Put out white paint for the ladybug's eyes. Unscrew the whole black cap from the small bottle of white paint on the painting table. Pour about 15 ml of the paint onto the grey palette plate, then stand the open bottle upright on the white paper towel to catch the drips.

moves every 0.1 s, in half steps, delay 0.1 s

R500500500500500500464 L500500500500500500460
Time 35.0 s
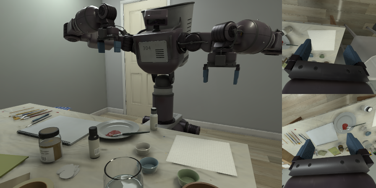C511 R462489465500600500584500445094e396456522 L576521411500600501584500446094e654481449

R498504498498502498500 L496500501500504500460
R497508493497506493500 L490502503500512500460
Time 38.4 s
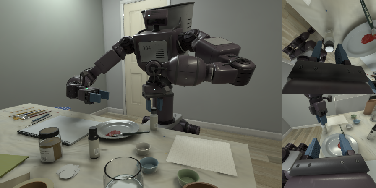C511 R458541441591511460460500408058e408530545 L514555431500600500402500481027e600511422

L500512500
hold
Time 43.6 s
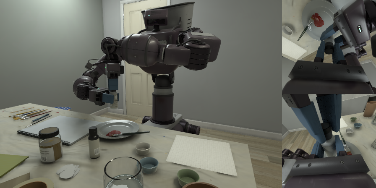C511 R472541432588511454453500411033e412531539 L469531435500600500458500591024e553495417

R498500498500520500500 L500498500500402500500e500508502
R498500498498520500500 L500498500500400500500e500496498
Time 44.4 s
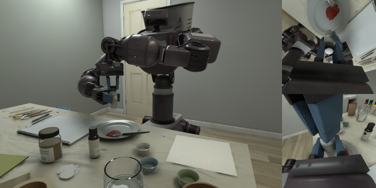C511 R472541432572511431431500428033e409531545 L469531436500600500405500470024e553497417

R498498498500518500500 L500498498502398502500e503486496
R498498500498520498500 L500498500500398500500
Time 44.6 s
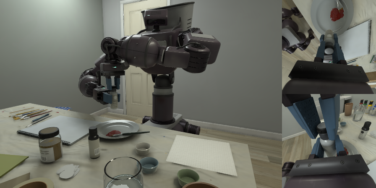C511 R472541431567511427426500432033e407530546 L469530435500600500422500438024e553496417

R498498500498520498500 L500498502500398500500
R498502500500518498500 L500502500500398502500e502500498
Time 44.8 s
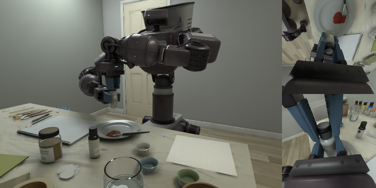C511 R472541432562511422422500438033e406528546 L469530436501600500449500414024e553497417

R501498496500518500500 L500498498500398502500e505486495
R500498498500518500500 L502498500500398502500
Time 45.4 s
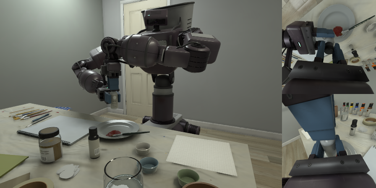C511 R471541431545510411411500455033e398511538 L469530435500600500554500416024e553496417

R498498500500520500500 L502498502500398502500
R498500500500518500500 L500500500500398502500e502494498
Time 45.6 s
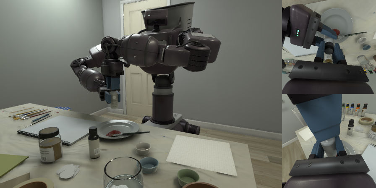C511 R471541431538510408408500462033e398509536 L469530435500600500581500441024e553497417

R498500498500518498500 L500500500500398502500e501486496
R498498498500520498500 L500498500500398500500
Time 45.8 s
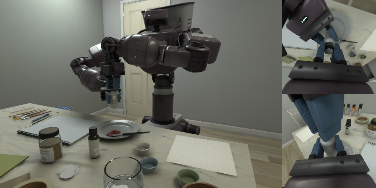C511 R470541431532510406405500468033e398509535 L469530435500600500596500474024e553495417

R500502500500520500500 L500502502502398502500e499510504
R498500498500518500500 L500500500502398502500e503492496
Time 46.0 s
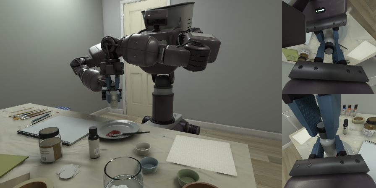C511 R470541431525510404403500475033e399509533 L469530435500600500599500510024e553497417

R498498498500518500500 L500498500500400502500
R500498500500518500500 L500498502500404502500
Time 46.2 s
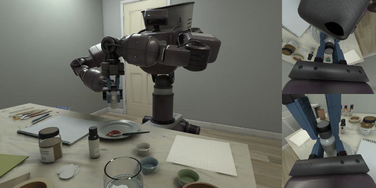C511 R470541431519510402402500481033e400510532 L469530435500600500590500545024e553495416

R500502500500516500500 L500502502502414500500e497514506
R500500498500512500500 L500500500500428500500
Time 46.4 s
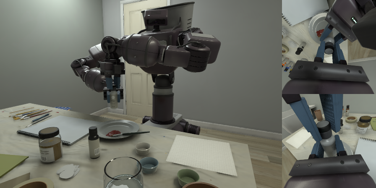C511 R470541431513511401401500487033e401511531 L469530435500600500571500570024e553497417

R500498500500508500500 L498498500500448500500
R500500500500506500500 L500498500500466502500
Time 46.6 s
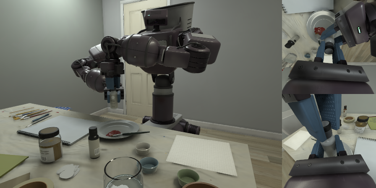C511 R470541431509510401400500490033e402512531 L469530436500600500555500583024e553498417

L500494500500484502500
L500490500
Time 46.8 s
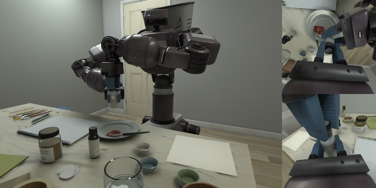C511 R470541431508510401400500492033e402512531 L469529435499600500549500587024e553498418

L500486502
L500486500
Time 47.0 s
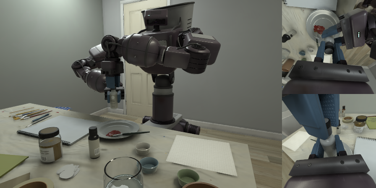C511 R470541431508510401400500492033e402512531 L469528436499600500549500587024e553498417

L500490500
R500500500
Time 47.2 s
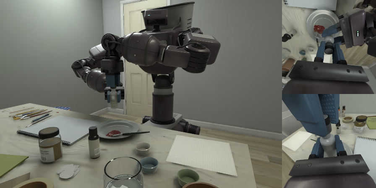C511 R470541431508510401400500492033e402512531 L469527435499600500549500587024e553497417

L500500500500500498500
hold
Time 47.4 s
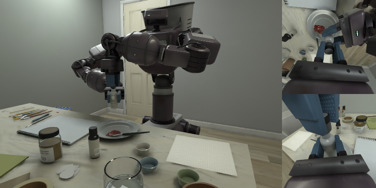C511 R470541431508510401400500492033e402512531 L469527435500600500549500587024e553497417

hold
L500494500
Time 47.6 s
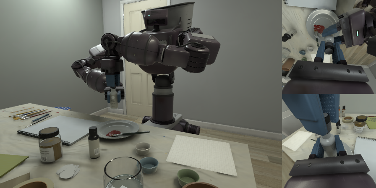C511 R470541431508510401400500492033e402512531 L469527435500600500549500587024e553497417

L500488498
L502486484500512500500
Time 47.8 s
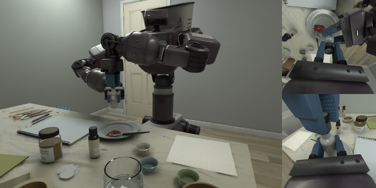C511 R470541431508510401400500492033e402512531 L469525435500600500549500587024e553497417

L506488471500528500500
L510498455500552500500
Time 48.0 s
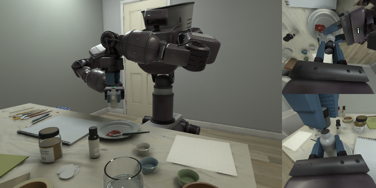C511 R470541431508510401400500492033e402512531 L470524432500600500557500582024e553495416

L514510445500574500500e526476486
R502502500501500496500 L514520443500590500500e529450480
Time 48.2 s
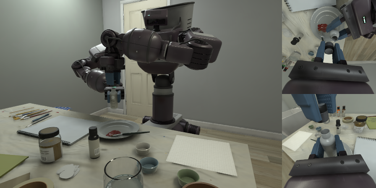C511 R470541431508510401400500492033e402512531 L471525427500600500576500565024e556493415

R502502500501500494500 L514522441500596500500e529448482
R504502501499500490500 L514522443500596500500e524468489
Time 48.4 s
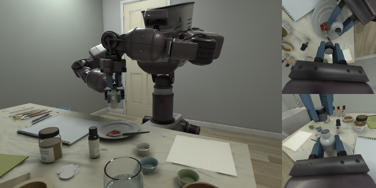C511 R470541431508511401400502492033e402512531 L473527421500600500593500536024e559487413

R506504501500502484500 L514526445500596500500
R508508501503504478500 L514526445500596500500
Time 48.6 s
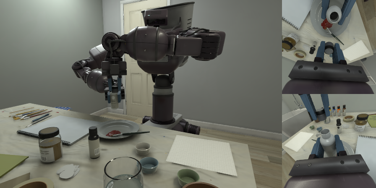C511 R471542431508510401401508492033e403514532 L474530415500600500600500502024e561486413

R510510503504506474500 L514526445498596500500
R512510504504506472500 L514526447498596500500
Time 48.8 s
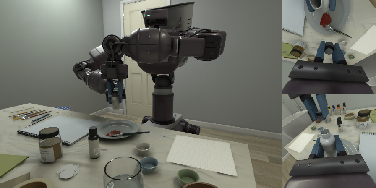C511 R472543431507511401402517495033e404517532 L476533410500600500595500468024e563486412

R514514502507510469500 L513532449500596500500
R514514500507512467500e520528499 L511536451500596500500e504500499
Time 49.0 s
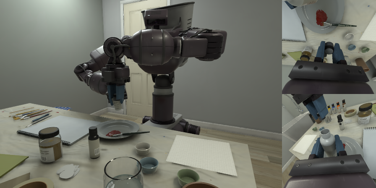C511 R473544431506512401404528498033e406520533 L477536404500600500579500438024e564486412

R516516502511516465500 L510542455498596500500e502502500
R516516504513518464500 L510542459498598500500e500506502
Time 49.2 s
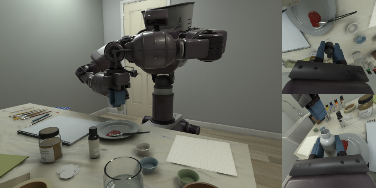C511 R475546431502515401408539504033e408523533 L478540399500600500553500415024e564486412

R518518505518520462500 L509550465498600498500e497514504
R520520503522520463500 L508556471500602500500e493518503
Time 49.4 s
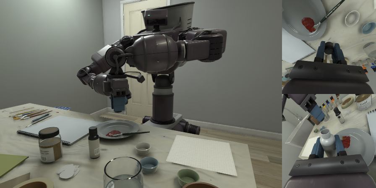C511 R476548432497521402415551513033e411526532 L479545396500600500520500402024e564488413

R518520503525520463500 L506562475500604500500e493520505
R518520503528520462500 L505564480500606500500e491522507
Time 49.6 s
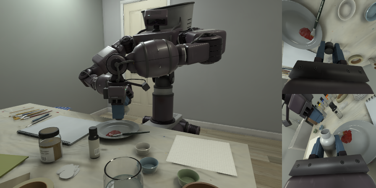C511 R478550432494531405424560524033e414529531 L480552393500600501483500401024e563490413

R518520505532520462500 L504566486498608500500e489524508
R516522504536518463500 L501566490498602500500e489526508
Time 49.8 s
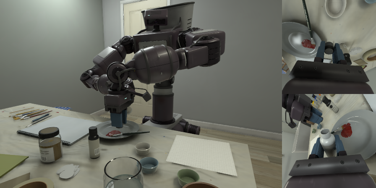C511 R480552433492542410435567537033e416530530 L480559391500600500448500415024e562492414

R516522502538516461500 L501562492498590500500e487524508
R514520502540514461500 L503554492500568500500
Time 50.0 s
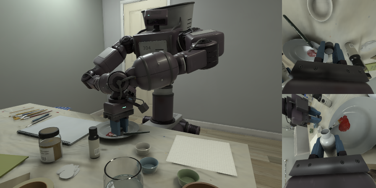C511 R482554433494555417447569550033e418531528 L480565391500600500423500437024e560495415

R514518504540512461500 L503544492500546500500
R510518503540510463500 L501530496500524500500
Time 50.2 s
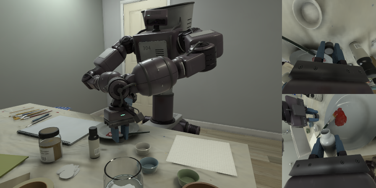C511 R483556433498567426459567562033e419531526 L481570390500600500413500451024e559497416

R506518503538508461500 L498520498
R504514503536504461500 L500514498
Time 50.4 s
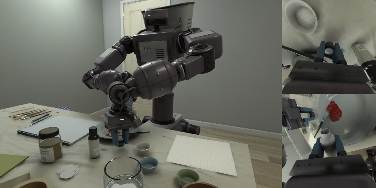C511 R484558434506576436470563572033e420530525 L480572389500600500411500455024e558498416

R502512502532502460500 L502514500
R500508502526500459500 L500512500
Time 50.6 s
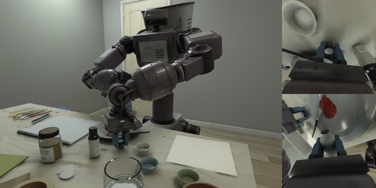C511 R484559434517582445480557579033e419530525 L481574390500600500411500455024e558499417

R500506502520500458500e498510516 L498510500500500500523
R498504502514498458500
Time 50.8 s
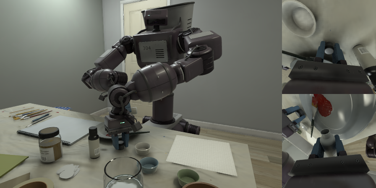C511 R484560434529582452488553584033e419530526 L480575390500600500411500455024e558500417

R498502500510498457500
R496498499508500457500
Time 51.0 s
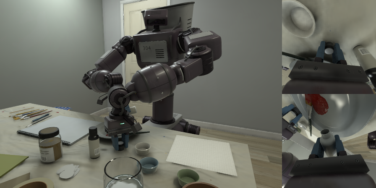C511 R484560434542579455495551586033e418532528 L480575389500600500411500455034e558500417

R496496499508500457500 L500498500
R494494499508500459500
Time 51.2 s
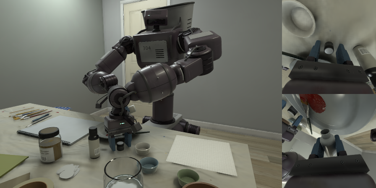C511 R484560434554573457504549587033e419533531 L480575390500600500411500455047e558500417

R494492499507500463500 L500496500
R494492499507500469500 L500486500
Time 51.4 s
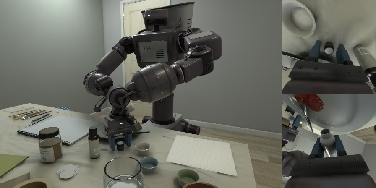C511 R483559434564566459510545589033e419535533 L480575390500600500411500455047e558500417

R494492499506500475500 L500472500
R498496500505500482500 L500454500
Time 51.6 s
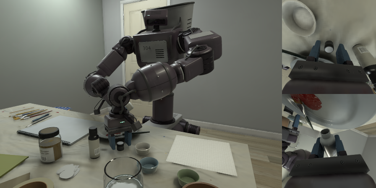C511 R482558434570560461514542590033e420536534 L480572389500600500411500455047e559499416

R500496500502500488500 L500438502500500500511
R500498500 L500428500
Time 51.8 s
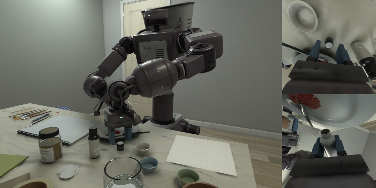C511 R482558434572557461516540590033e420537534 L480566390500600500411500455047e560496415

L500426500
L500426500e510456487
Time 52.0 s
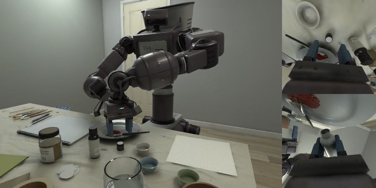C511 R482558434573557461517540590033e420537534 L480558390500600500411500455058e562492414

L500424500
L502426500
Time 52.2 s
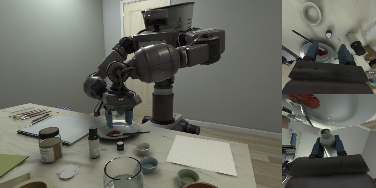C511 R482558434573557461517540590033e420537534 L480550389500600500411500455058e563487412

L500430502
L500442500
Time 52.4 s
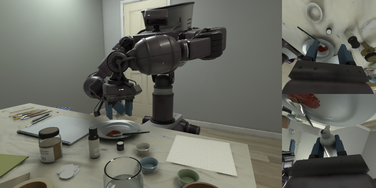C511 R482558434573557461517540590033e420537534 L481543390500600500411500455058e564483412

L500458500
L500480500
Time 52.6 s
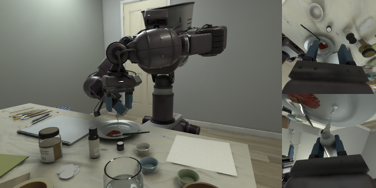C511 R482558434573557461517540590033e420537534 L481538390500600500411500455058e564481411

hold
L500500500
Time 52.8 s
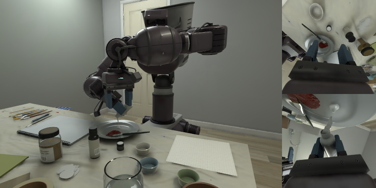C511 R482558434573557461517540590033e420537534 L480537390500600500411500455058e564481411

hold
hold
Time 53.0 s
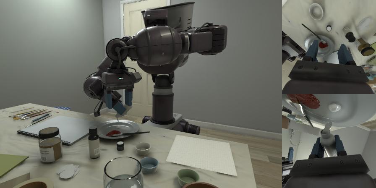C511 R482558434573557461517540590033e420537534 L480537390500600500411500455058e564481411

hold
hold
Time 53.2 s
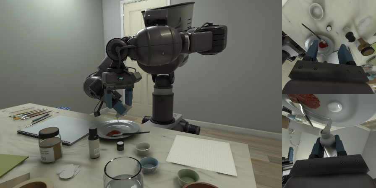C511 R482558434573557461517540590033e420537534 L481537390500600500411500455058e564481411

hold
hold
